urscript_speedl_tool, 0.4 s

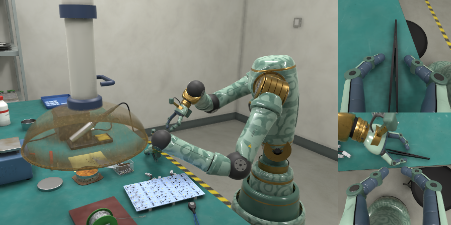R 7 374 999, -55 77 -33, -50 1 87, 13, tips 0 -12 96, 0 12 97. L -53 473 991, -20 62 76, 97 0 25, 21, tips 0 16 96, 0 -16 97. Camera 481, 0 30 95, 100 -1 0

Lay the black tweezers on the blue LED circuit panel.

speedl(in_tool([0.000, 0.000, 0.000, 0.00, 0.00, 0.00]), a=5) # right
rq_move(214) # right
set_thumb([0.000, 0.000, 0.000]) # right
set_index([0.000, 0.000, 0.000]) # right
speedl(in_tool([0.000, 0.000, 0.000, 0.00, 0.00, 0.00]), a=5) # left
rq_move(218) # left
set_thumb([0.000, -0.010, 0.000]) # left
set_index([0.000, 0.014, 0.000]) # left
